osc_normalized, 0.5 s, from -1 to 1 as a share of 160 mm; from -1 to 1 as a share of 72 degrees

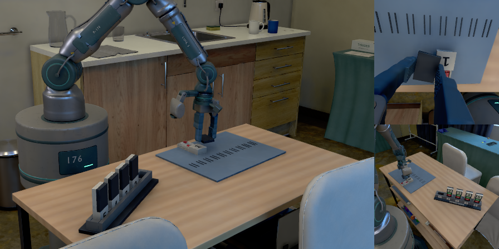R 325 414 54, 0 -8 -100, -4 -100 8, 45. Base. Camera 1773 -577 697, -80 51 -32, 53 84 2

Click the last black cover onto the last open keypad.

[-0.174, -0.284, -0.014, -0.003, 0.001, 0.153, 0.13, 0.000, 0.000, 0.000]
